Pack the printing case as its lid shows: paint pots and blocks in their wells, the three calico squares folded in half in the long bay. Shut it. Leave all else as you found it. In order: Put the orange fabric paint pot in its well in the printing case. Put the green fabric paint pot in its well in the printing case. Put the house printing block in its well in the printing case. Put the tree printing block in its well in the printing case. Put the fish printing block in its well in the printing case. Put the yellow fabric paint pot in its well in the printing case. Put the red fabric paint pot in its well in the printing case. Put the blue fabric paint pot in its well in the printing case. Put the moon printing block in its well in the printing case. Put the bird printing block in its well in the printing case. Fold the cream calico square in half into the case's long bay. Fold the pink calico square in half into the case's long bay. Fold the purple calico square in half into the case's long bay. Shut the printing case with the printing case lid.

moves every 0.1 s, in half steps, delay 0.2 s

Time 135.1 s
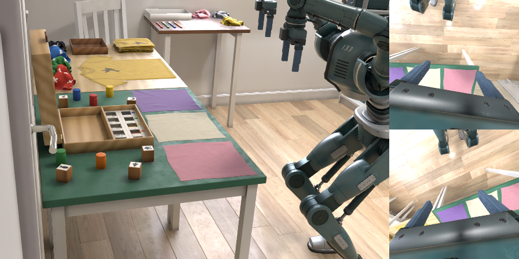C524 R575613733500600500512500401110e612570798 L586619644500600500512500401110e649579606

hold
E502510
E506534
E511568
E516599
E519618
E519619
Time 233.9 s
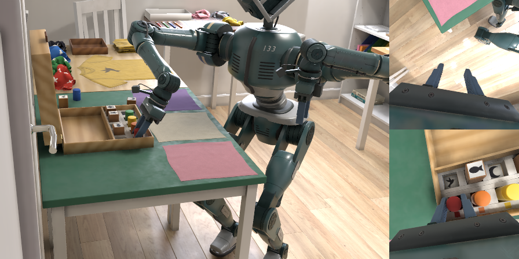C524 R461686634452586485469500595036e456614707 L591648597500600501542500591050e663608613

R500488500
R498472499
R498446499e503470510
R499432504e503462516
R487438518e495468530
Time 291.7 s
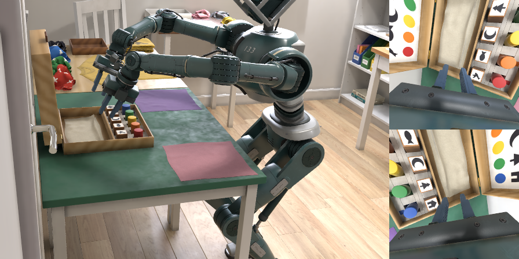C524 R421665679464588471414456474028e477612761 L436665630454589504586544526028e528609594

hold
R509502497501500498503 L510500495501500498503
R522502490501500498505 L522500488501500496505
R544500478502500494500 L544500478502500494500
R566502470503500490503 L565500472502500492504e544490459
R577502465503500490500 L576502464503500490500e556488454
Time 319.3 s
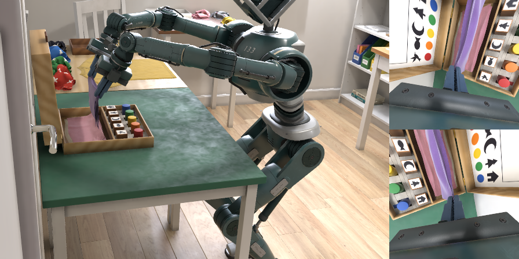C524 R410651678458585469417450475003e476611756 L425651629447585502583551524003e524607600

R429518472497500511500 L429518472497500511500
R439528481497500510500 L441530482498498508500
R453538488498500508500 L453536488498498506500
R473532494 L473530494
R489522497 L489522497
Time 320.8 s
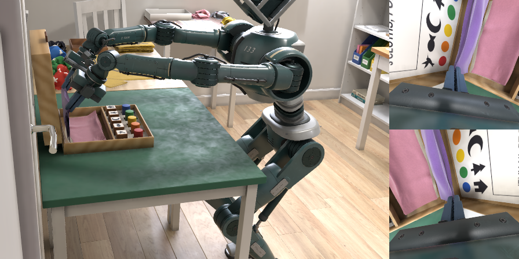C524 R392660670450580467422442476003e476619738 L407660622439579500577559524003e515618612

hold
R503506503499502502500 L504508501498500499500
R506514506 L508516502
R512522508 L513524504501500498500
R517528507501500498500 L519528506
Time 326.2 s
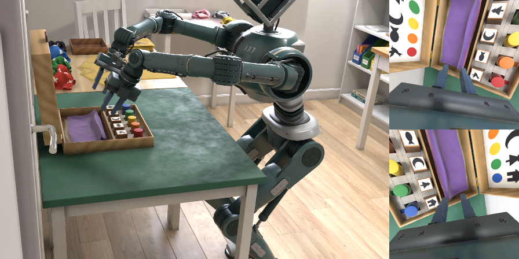C524 R421665679462587470415454474024e476615762 L436665631451587504585546526023e528610593

R469536464492494485493 L455536511515506492500
R469536465494496486493 L457536512515504492494
R472538469493496488495 L462540509512504493500
R478544477495498490497 L469546507509504492497
R487552488498498493497 L480552502506502494500
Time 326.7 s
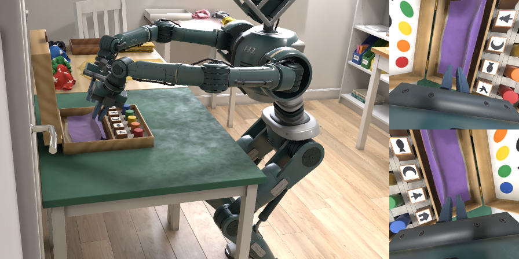C524 R414674670475590463411464473006e475624748 L425673634459589518589536527007e519621603

R493552496500500494500 L491552502503500497500
R496542499 L496542499501498498500
R498526499 L498526499
R500512500502500501500 L500512500
R500502500 L501502498500500500500
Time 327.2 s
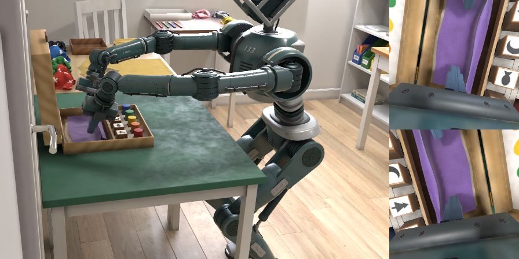C524 R411686668481590462409469473000e475631741 L421686634463590521591531528000e515628610

L501500498
hold
hold
R506498502498500499500 L506498502
R513496504 L513496504
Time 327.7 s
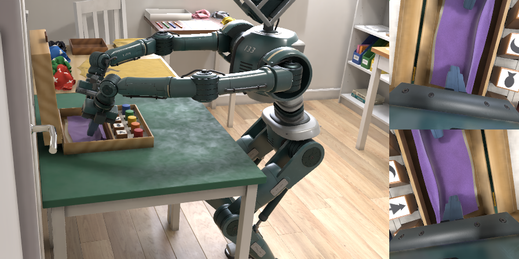C524 R411687668480591462409469472000e475631741 L421687634463590521591531527000e515629610

R521496506 L520494504
R525494508 L523494507
R525492508 L525494508
R525492508 L525492508
R525494508 L525492508
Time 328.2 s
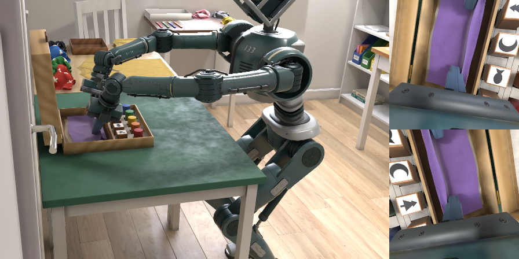C524 R416685670480590462409469473000e475629749 L426686636463590521591531528000e518626603

R525494508 L525494508
R521496506e499488518 L521496506
R515498507e500490515 L517498505
R510500503e500496508
Re499500502
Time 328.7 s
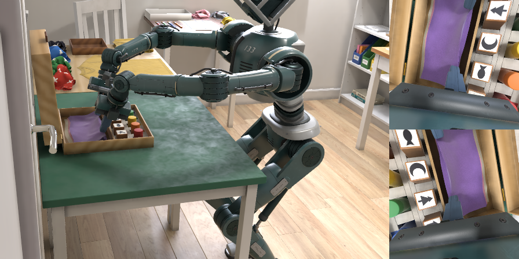C524 R422684671481590462409469473000e475627755 L432684638463590521591531528000e522624598

hold
hold
R500492500 L501492502498500499500
R500484500502500499500 L504482501
R501466502502500501500 L504466499498500501500
R502452507501500504513 L506454495497498503513
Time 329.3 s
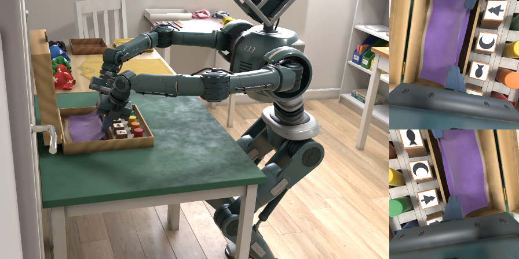C524 R423683672481590462409469473000e475626755 L433683638463591521591531527000e522622598

R499448516503502511500 L508448488491496508500
R497450524507504517524 L510448480484496510524
R496452528509506519500 L512452474482496511500e521454485
R495452530506506521510 L510454474481494513510
R497466524506504516500 L508466481486494511500
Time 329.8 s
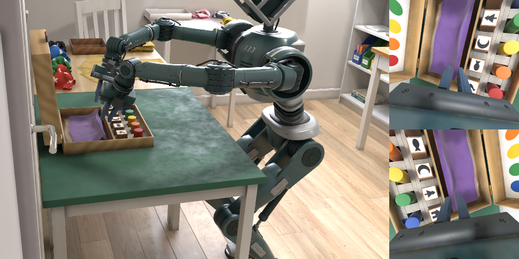C524 R422671676472590466412462473025e475617760 L435670635457590512588539526024e526613594

R496480513503504509500 L505480489492496506500
R498492506 L502492494
R499498502502500501500
R500500500 L500500500
hold
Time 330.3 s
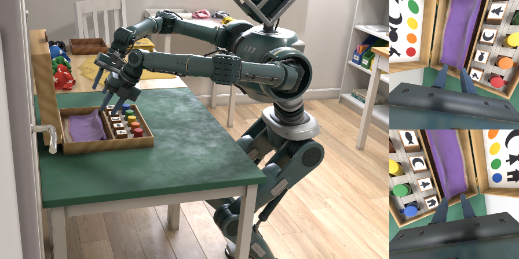C524 R422664680461587470415454475030e476614764 L436664631451587503585547526030e529608593

hold
hold
R505500504 L501496498501498502500
R512498510501502498503 L500488492503494505506
R518490522501502496500 L502474486505484506500
R526484533504502493505 L502464480505476506506
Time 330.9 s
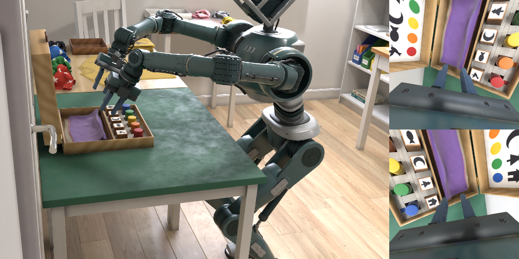C524 R423664681462588471415454474031e477613765 L437663630450586503583548528036e530608592

R531482543507502492500e512476531 L503458476506470508500
R535482544507502490500e513480533 L504456474507468511506
R536480546507502490500e512486535 L504452474509468511500
R534480546507500490505e513488533 L502452473509468511505
R534482546508500488500 L502452473509468513500
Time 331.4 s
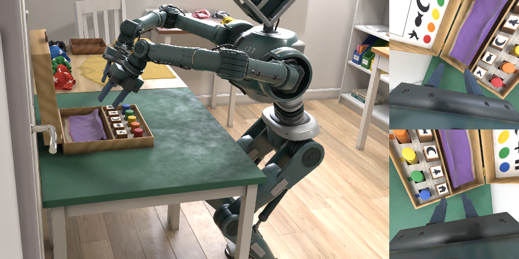C524 R431659692468592476411462474036e480609774 L437652624443582494568551552048e534603590

R536482546508502488503 L504454474511468514505
R537480545507502490500 L502452473512468514500
R535482544507500490500 L502452471512468514505
R532486539507500490500 L498456472511468514500
R529490534507502492504 L494458471510470516503
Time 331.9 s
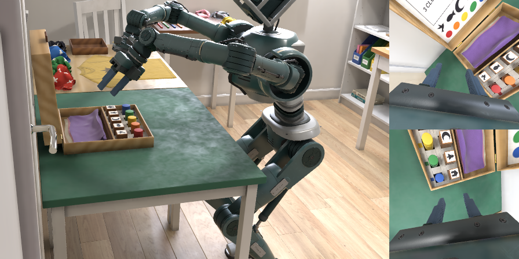C524 R441654704477596483408473472044e484606782 L438639616437576483542552574063e538598588

R527492529506502494500 L490460470510472516500e508484502
R525494526504500493500 L489462467512472516504
R524496524504500493500 L489464467511472518500
R524496524504500493503 L489466467511472518503
R524494524504500493500 L489464467511472518500
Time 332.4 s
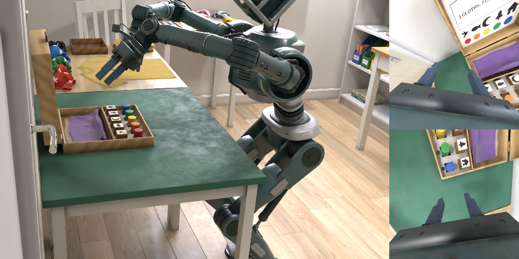C524 R448652712484598488406481472048e487606788 L436628608432568473512547587070e540595588

R524496524506500494500 L488462469513472519503
R524496524506500494500 L488462469513472521500
R526496525504500493504 L487462467513474521504
R526494525504502493500 L487462467513474521500
R524496524506500494500e512490514 L488462469512474522503
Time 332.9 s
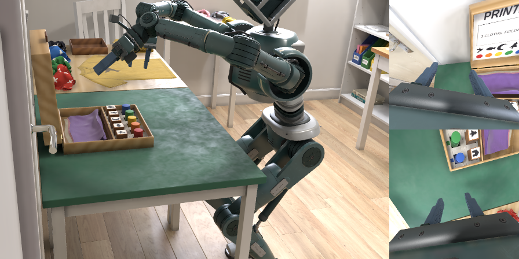C524 R455650719490599492405488471055e489606792 L432618599429559462481536591080e540594589

R524496524506500494500e512492514 L490464470514476523500
R525494526504500493503 L489464467514476523504
R526494525504500493500 L489462467514476523500
R524496524504500493500 L488464469513478525503
R523496522504500493500 L490466470513480525500
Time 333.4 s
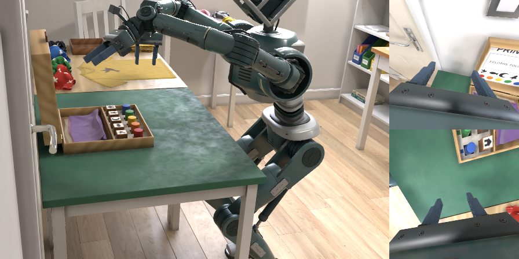C524 R462649726496600496404495471058e492605797 L429608590427549452454517587087e539593591

R519496520504500495500 L491470474513482521500
R512498514503500497500 L493478483509486513500
R508498509 L497488491504492507500
hold
L501498498501500502500
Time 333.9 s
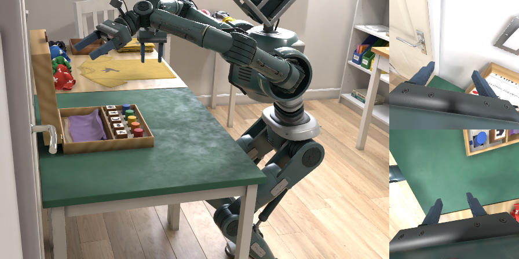C524 R466648730500600499404499471058e494605799 L427601585427543446440501580090e537593592

hold
hold
B500500499
B500500491
B499500476
B498500458
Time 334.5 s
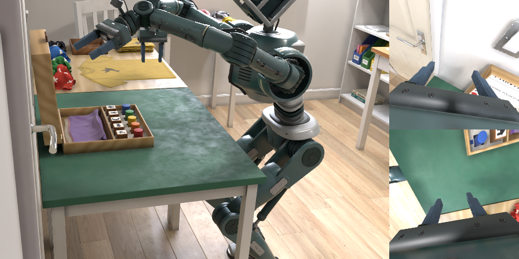C524 R466648731500600499404500472058e495605800 L427600585427542446441499580090e536593592

B497500445
B497499437
B497499435
L500500500 B497500438
B497500444
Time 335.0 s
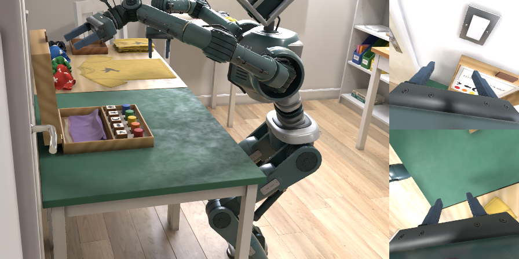C524 R475648752500600499401499490058e519605816 L409600616418542461457499590090e516593604

B498500457
B499500472
hold
hold
hold
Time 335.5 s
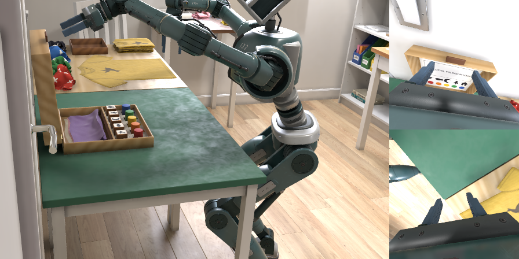C524 R486648769499600499400499506058e536605824 L398600646413542475472500596090e504593614

hold
hold
E503499
E521490
E548476
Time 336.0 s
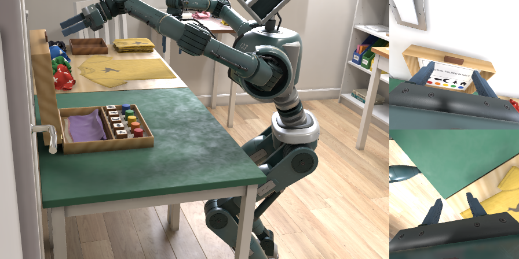C524 R485648769499600500400500506058e536605824 L399600645413542475472499596090e505593614

E571465
E574463
E555472
hold
hold
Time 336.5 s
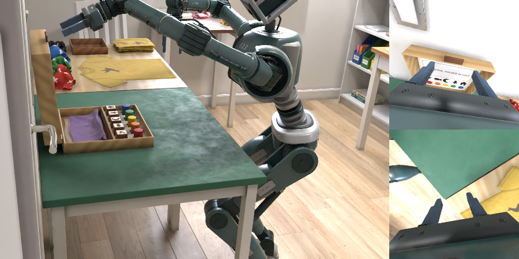C524 R485648769499600500400500506058e536605824 L399600645413542475472499596090e505593614

hold
hold
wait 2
L490504497
L481508494500500500495
L467512490
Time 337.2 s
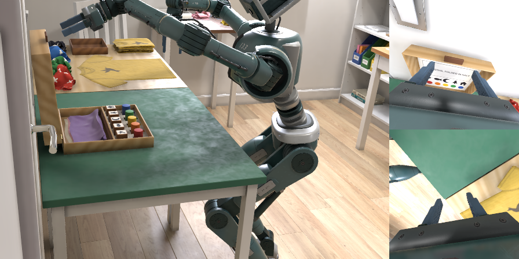C524 R485648769499600500400500506058e536605824 L398600645413542475472499596090e504593614

L456516487500500500497
L451518483
L453518484
L464512489
L477510493
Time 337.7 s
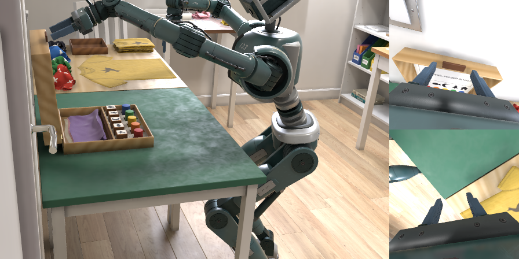C524 R485648769499600500400500506058e536605824 L388604641413542474471500596082e500598621

L489504497
L496502499498500499497
L500498500500500500497
hold
hold
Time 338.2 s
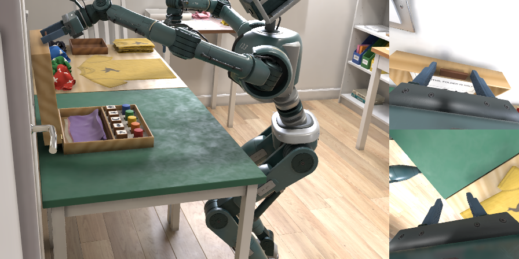C524 R485648769499600500400500506058e536605824 L383606640413542474472500596082e498599624

hold
L500500500500500500495
hold
L500500500500500500495
hold
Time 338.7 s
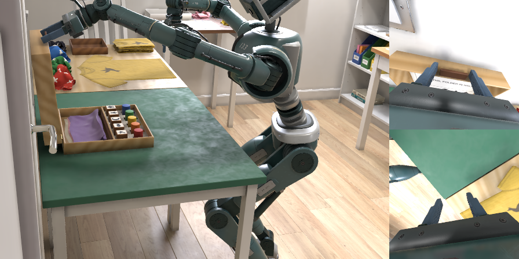C524 R485648769499600500400500506058e536605824 L383606640413542475472500596074e498599624

L500500500500500500495
hold
L500500500500500500495
hold
L500500500500498500495
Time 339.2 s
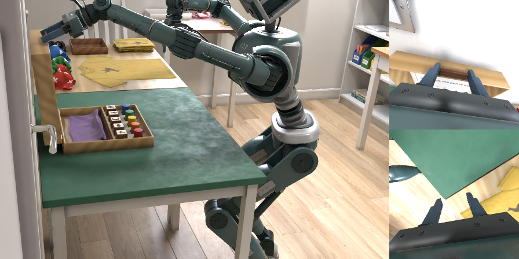C524 R485648769499600500400500506058e536605824 L383606640413542475472500596060e498599624

hold
hold
L501500498500500500500
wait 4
L513500504501500498500
L529498509499500496500
L541498510502498492500
L547500512502498492500
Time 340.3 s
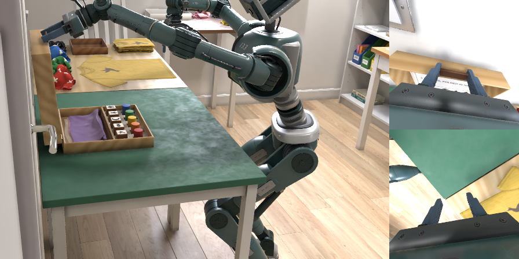C524 R485648769500600499400500506058e536605824 L385606641413543474472500596060e499598622

L550500515502500492500
L552502515503502490500
L556504517503502490500
L561508518503502490500
L563510519503502489500e522484475
